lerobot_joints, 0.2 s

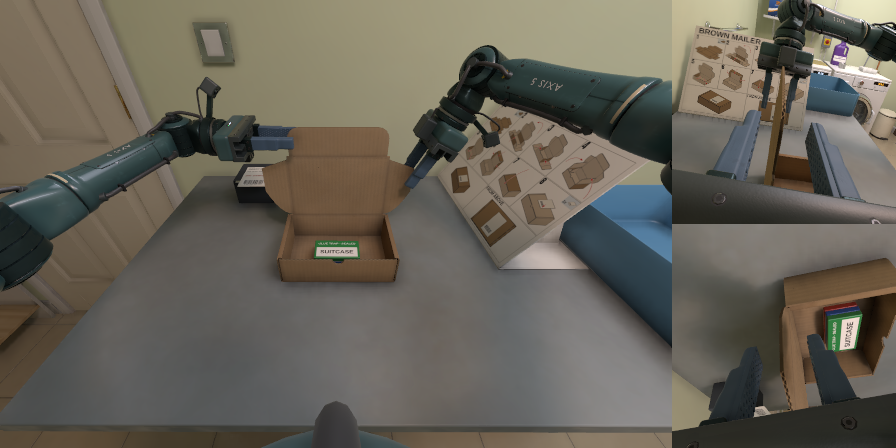R joints 106 28 -103 55 -53 81 -66, 607 -152 163, 3 43 -90, -100 -2 -5, 40. L joints 84 33 -77 54 -12 71 92, 607 89 243, -1 -100 -1, -100 1 -5, 40. Torso joints 295. Base. Head 0 38. Camera 116 0 416, 79 0 -61, 0 -100 0
{"right_j1.pos": 106.3, "right_j2.pos": 27.8, "right_j3.pos": -103.1, "right_j4.pos": 55.0, "right_j5.pos": -53.1, "right_j6.pos": 80.9, "right_j7.pos": -66.5, "right_grip.pos": 36, "left_j1.pos": 83.7, "left_j2.pos": 32.7, "left_j3.pos": -77.0, "left_j4.pos": 53.5, "left_j5.pos": -12.1, "left_j6.pos": 70.8, "left_j7.pos": 92.3, "left_grip.pos": 36, "t1.pos": 294.9, "forward.pos": 0.0, "left.pos": 0.0, "turn_left.pos": 0.0, "pan.pos": 0.0, "tilt.pos": 37.7}

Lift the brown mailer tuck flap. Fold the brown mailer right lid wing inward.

{"right_j1.pos": 106.3, "right_j2.pos": 27.9, "right_j3.pos": -103.1, "right_j4.pos": 55.3, "right_j5.pos": -53.1, "right_j6.pos": 80.7, "right_j7.pos": -66.4, "right_grip.pos": 36, "left_j1.pos": 83.7, "left_j2.pos": 32.6, "left_j3.pos": -77.0, "left_j4.pos": 53.5, "left_j5.pos": -12.1, "left_j6.pos": 70.6, "left_j7.pos": 92.2, "left_grip.pos": 36, "t1.pos": 294.9, "forward.pos": 0.0, "left.pos": 0.0, "turn_left.pos": 0.0, "pan.pos": 0.0, "tilt.pos": 37.7}
